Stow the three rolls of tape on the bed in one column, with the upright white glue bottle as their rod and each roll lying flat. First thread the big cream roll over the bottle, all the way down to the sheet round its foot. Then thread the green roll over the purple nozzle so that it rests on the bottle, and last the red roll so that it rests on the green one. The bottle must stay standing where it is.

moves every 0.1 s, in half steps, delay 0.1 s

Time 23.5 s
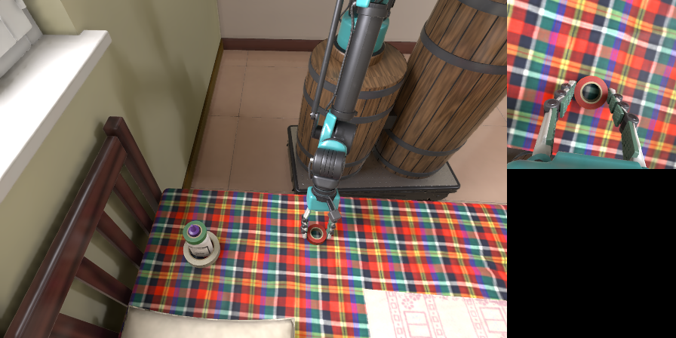C554 R543703342499595467400500503061

R472428498
R449418493500504500500
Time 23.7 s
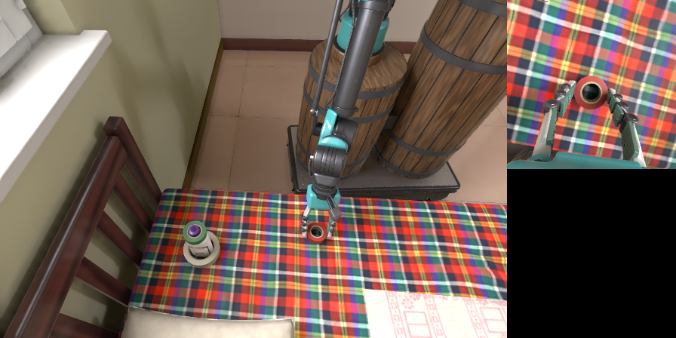C554 R543698342499595468400500503061

R430420491500508500500
R417428491498510501500
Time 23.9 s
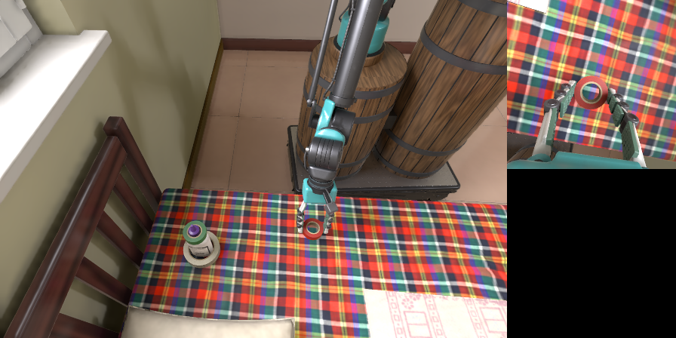C554 R537689341499595468400500504061

R408432490498510501500
R406436490498512501500
